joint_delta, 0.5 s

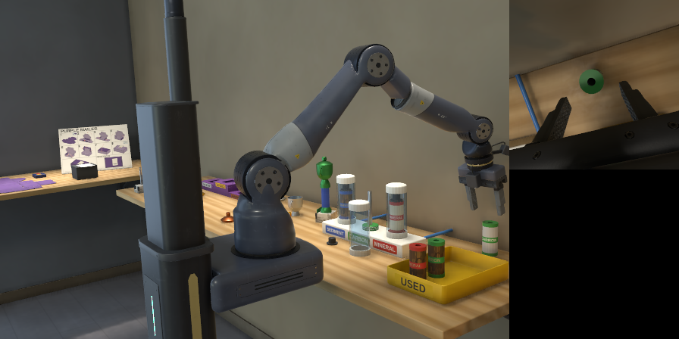R joints 17 54 62 5 51 -20, 660 -164 135, 25 0 -97, 1 -100 0, 70. Torso joints 527. Base. Camera -588 -1045 503, 51 84 -16, 85 -52 -5

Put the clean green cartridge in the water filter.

R497516490500490502500 B500500500
